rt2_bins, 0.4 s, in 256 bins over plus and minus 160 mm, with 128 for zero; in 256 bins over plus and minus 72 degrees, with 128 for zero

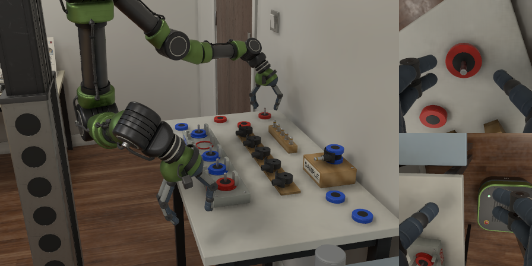R 245 -450 971, 13 1 -99, -99 -8 -13, 62, tips 0 -40 146, 12 39 147, -12 39 147. L 706 371 892, 0 0 -100, 82 -57 0, 65, tips 0 42 146, 12 -40 147, -12 -40 146. Base. Camera 107 -1292 1510, 18 91 -39, 98 -20 -3

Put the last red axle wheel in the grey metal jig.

0 128 128 128 128 128 128 128 128 128 128 128 128 128 128 128 128 128 128 107 128 128 128 123 128 128 128 128 128 128 128 128 128 128 128 128
